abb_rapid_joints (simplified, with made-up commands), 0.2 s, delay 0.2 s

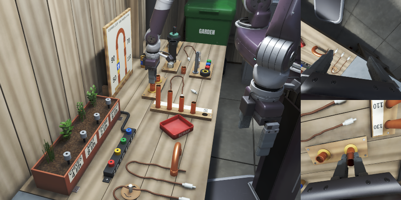R joints 18 58 26 78 0 18 6, 453 -312 83, -1 0 -100, 40 92 0, 20. L joints 39 16 21 120 0 23 -39, 300 380 289, 1 0 -100, 0 100 0, 94. Torso joints 865. Base. Camera 628 869 744, -12 -83 -55, -99 14 0
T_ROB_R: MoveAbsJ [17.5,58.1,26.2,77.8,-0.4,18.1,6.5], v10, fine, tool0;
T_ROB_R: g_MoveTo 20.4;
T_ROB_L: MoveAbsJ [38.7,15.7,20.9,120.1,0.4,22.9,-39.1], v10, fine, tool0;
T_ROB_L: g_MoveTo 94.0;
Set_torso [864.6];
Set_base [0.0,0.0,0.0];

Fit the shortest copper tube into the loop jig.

T_ROB_R: MoveAbsJ [17.5,58.7,26.2,77.3,-0.5,18.2,6.7], v20, fine, tool0;
T_ROB_R: g_MoveTo 40.4;
T_ROB_L: MoveAbsJ [38.5,15.7,20.8,120.0,0.3,23.1,-38.9], v10, fine, tool0;
Set_base [0.0,0.1,0.0];
